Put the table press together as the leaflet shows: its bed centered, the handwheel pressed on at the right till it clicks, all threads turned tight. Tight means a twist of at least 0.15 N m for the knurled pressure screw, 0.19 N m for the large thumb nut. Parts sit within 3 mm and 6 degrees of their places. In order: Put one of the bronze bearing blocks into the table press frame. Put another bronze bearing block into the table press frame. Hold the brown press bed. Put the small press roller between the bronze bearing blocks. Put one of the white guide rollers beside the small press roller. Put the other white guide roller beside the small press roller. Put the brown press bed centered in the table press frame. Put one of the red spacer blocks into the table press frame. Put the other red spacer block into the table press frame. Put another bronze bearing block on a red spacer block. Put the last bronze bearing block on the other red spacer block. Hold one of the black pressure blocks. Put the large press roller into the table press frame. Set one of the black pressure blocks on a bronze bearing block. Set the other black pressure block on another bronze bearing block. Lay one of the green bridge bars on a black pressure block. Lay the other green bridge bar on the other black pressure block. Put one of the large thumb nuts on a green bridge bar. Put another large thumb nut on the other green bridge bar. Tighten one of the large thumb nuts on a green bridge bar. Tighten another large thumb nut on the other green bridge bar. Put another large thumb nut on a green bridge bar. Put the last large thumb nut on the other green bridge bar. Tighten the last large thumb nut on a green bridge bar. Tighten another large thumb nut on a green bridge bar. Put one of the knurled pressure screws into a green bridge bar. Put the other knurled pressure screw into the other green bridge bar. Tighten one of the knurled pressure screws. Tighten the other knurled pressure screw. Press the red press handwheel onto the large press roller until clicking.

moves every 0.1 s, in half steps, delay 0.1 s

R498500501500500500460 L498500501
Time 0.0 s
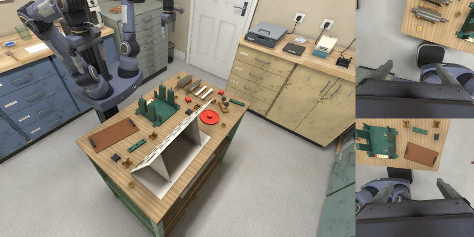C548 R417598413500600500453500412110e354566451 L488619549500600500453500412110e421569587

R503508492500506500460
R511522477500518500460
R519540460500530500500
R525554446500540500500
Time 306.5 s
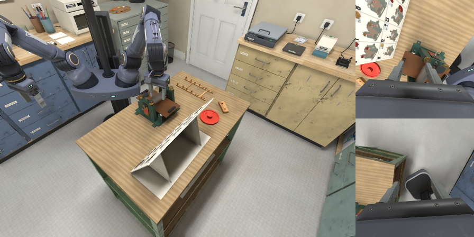C548 R345638395500600500406500535080e301582460 L486644419499600500405499530055e469577495

L598538529499474498500
L597538527500476500500
L600538528500476500500
L595538528500476500500
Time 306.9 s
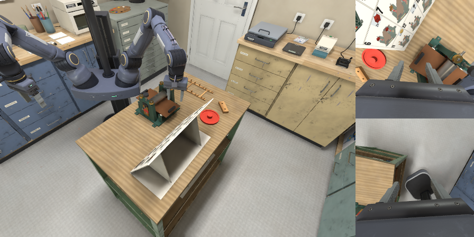C548 R345638395500600500406500535080e301582460 L507652424499600500401499511055e474580494

L598538529499476498500
L597536527499476498500e540536487
L598538529501474497500
L596538529499476498500
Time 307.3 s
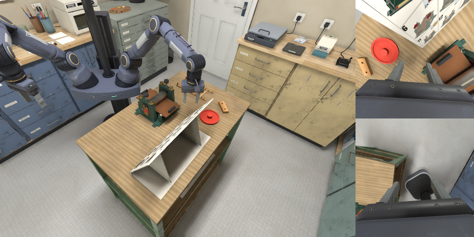C548 R345638395500600500406500535080e301582460 L529661430500600500400500493055e482588491

L595536528499476498500
L593536527500476500500
L585534524500478500500
L570534522499482498500
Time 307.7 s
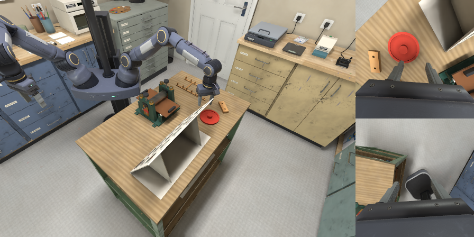C548 R345638395500600500406500535080e301582460 L549669435499600500403499475055e491600486

L542534513499490498500
L516536506
L501522502
hold
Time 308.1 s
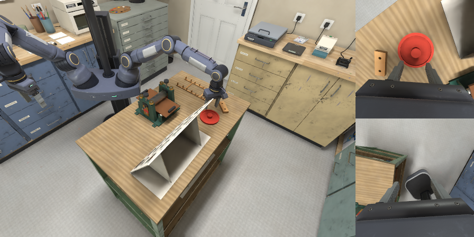C548 R345638395500600500406500535080e301582460 L555676437499600500404499471055e495606485

hold
L498498501
L499502498
L499518489
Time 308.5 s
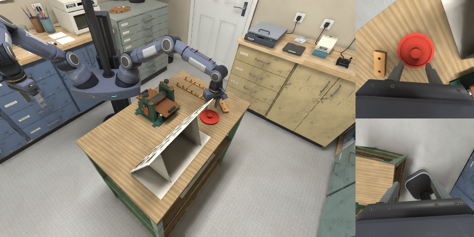C548 R345638395500600500406500535080e301582460 L555677436500600500404500471055e495606485

L502534481
L502546481
L501546488501498497500
L498542496
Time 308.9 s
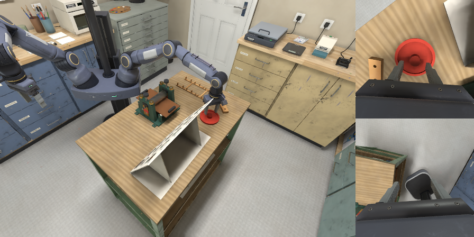C548 R345638395500600500406500535080e301582460 L556686432500600500404500470055e496611481

L498532501500500500460
L499520503
L498508501
hold
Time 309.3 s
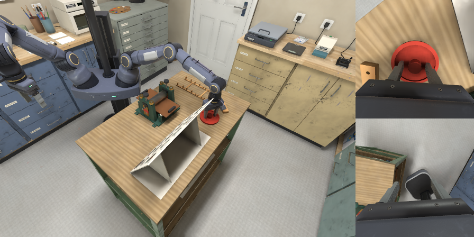C548 R345638395500600500406500535080e301582460 L556691432500600500404500470039e497614481

hold
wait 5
L496496500
hold
hold
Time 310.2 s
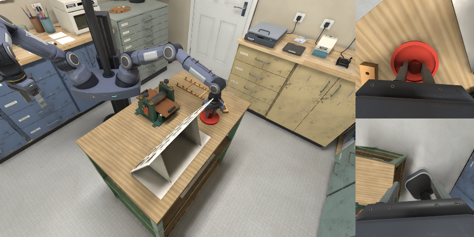C548 R345638395500600500406500535080e301582460 L556691432500600500404500471031e497613481

hold
L496472502
L492444502499496498500
L477420502499492498500
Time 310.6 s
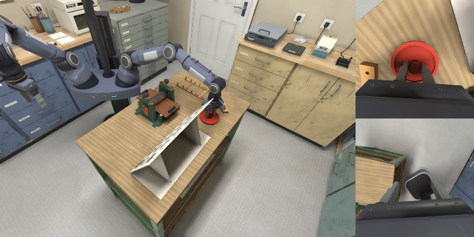C548 R346638395500600500406500535080e301582460 L555688432500600500405500470031e496610481

L457408507500490500500
L441406506500488500500
L430412507501488502500
L424418508501488502500
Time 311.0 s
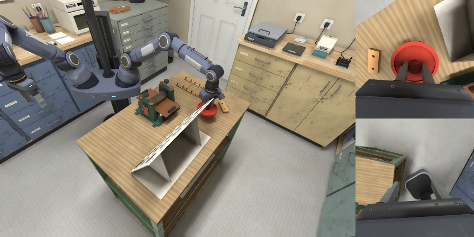C548 R345638395500600500406500535080e301582460 L546669433501600500407501463031e487595487

L418418508500488500500
L414420510500488500500
L418424508501488502500
L419426508501488502500
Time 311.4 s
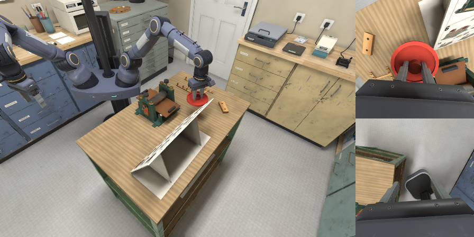C548 R345638395500600500406500535080e301582460 L528652435501600500411501454031e476581495

L426432507500488500500
L439444507500492500500
L456460505501494502500
L479480503
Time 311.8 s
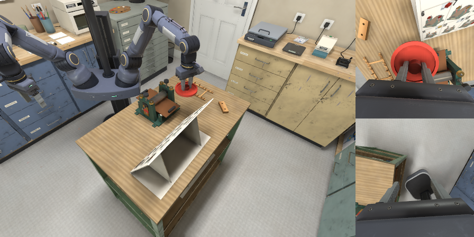C548 R345638395500600500406500535080e301582460 L514639436501600500415501448031e469575501

L492492502
hold
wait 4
L501500502
hold
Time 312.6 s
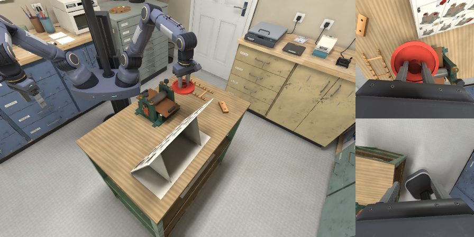C548 R345638395500600500406500535080e301582460 L513638436500600501415501447031e469575501

L499498503
hold
hold
B502498500
B508492500
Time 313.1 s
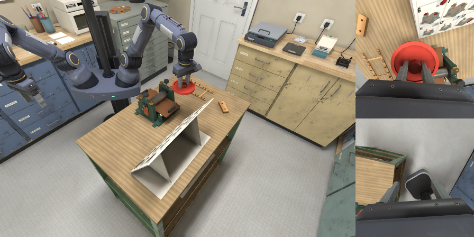C548 R345638395500600500406500535080e300582459 L513638436500600501415500447031e469575500

B516484499
B524476499
B532468499
B538462499
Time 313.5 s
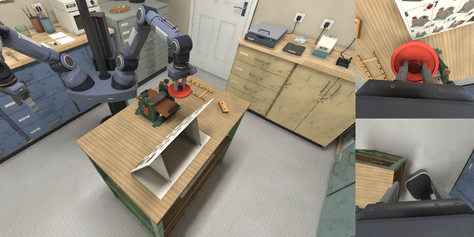C548 R336638384500600500406500535080e292582448 L504638425500600501415500447031e460575489

B542458499
B545455499
B547453499
B545455499
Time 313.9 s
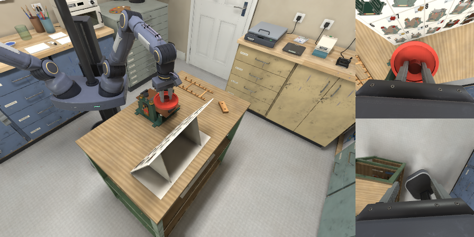C548 R319639363500600501407500536080e275582428 L486638403500600501415501447031e443575468

B544456499
B540460498
B533467499
B528473499
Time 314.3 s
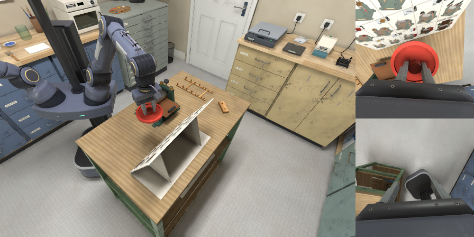C548 R303638344500600500407500536080e259581409 L471638383500600501415501448031e428575449

B519481499
B511488500
hold
hold
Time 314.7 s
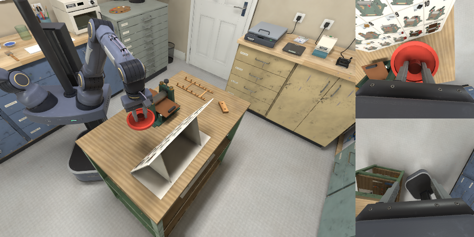C548 R298639338500600501407500536080e254581404 L466638377500600501415501448031e423575443

hold
hold
hold
hold
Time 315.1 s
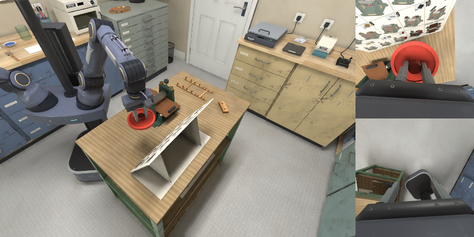C548 R298638339500600500407500536080e254582403 L466638378500600501415501448031e423575443

hold
L493506514513508498500
L486518527526516499500
L479528539539522499500
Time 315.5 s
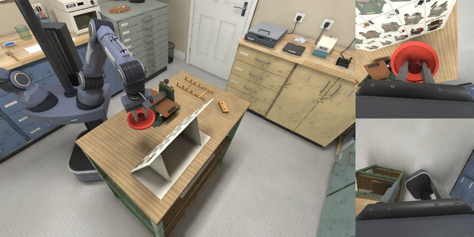C548 R298638339500600500407500536080e254582403 L465640380501599510412506453031e423576441

L475532550549528496500
L474534552556532496500
L473534555558534497500
L474532552556532497500
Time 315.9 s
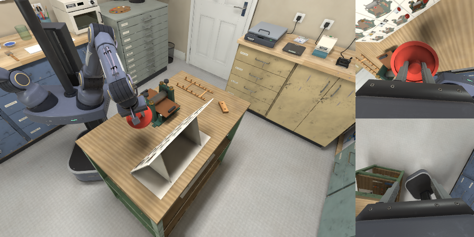C548 R298638339500600500407500536080e254582403 L460648391510588546405522480031e423578434

L474532552558532497500
L477530549556532497500
L479532548556532497500
L480532545556532497500
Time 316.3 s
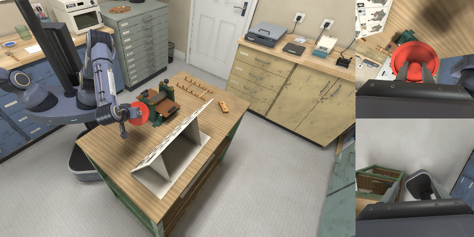C548 R298638339500600500407500536080e254582403 L455656402528561574404526514031e423582425

L479530543556532497500
L480532541556534497500e473528431
L481534538556534497500e453530416
L483532528554530496500e443538412
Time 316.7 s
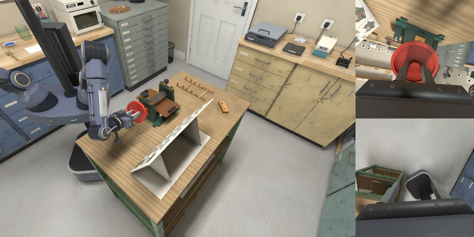C548 R298638339500600500407500536080e254581403 L451663410549526583413515547031e418587411

L488534526549528496500e436546413
L498528523534520497500e449540436
L509518524521514499500e477528462
L518508529509506500500e502512490
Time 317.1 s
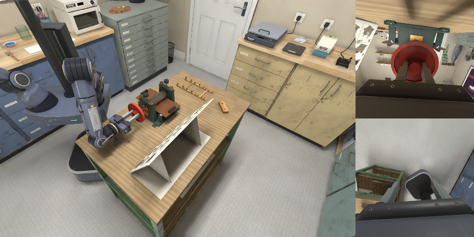C548 R298638339500600500407500536080e254582403 L451669415563501578422501563031e408595397

L523502533
L515500522500500500500
hold
hold
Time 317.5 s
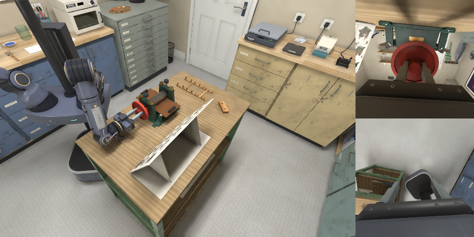C548 R298638339500600500407500536080e254582403 L454670419563500578422500563031e410595398

hold
L501498502
L502498504500498500500
L503496507
L504496509
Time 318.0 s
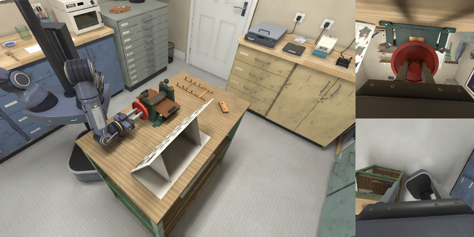C548 R298638339500600500407500536080e254582403 L454670419563500578422500563031e410595398

L506498508
L506500508
L504498509
L505498511
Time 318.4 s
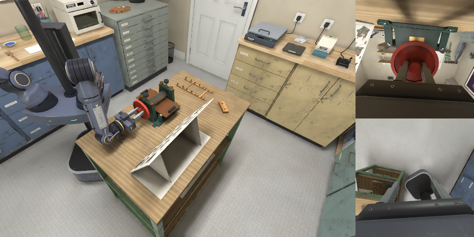C548 R298638339500600500407500536080e254582403 L456669421562500578422500562031e411595399

L506498513
L507498510
L507498510
L507498510
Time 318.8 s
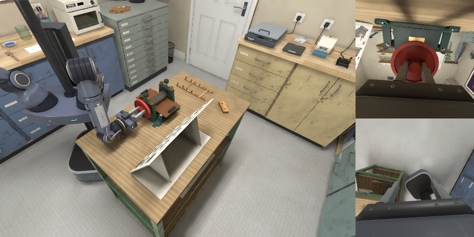C548 R298638339500600500407500536080e254582403 L457669423563500578422500563031e412595400

L505498511
L505498511
L509500514
L510500515
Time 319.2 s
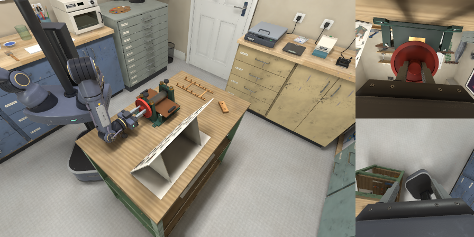C548 R298638339500600500407500536080e254582403 L458669424563500578422500563031e412595400

L511498519
L515498522
L517498525
L519498526
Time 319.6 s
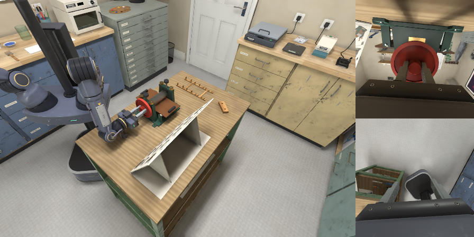C548 R298639338500600500407500536080e254581404 L458669424563500578422500563031e412594400

L502500504
hold
hold
hold
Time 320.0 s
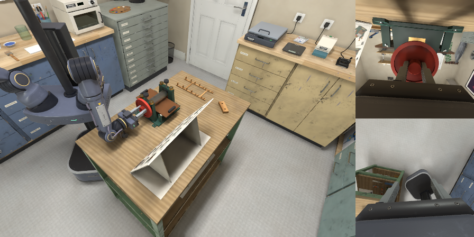C548 R298638339500600500407500536080e254581404 L458669424563500578422500563031e412594400

hold
hold
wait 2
L500498504
L498498501
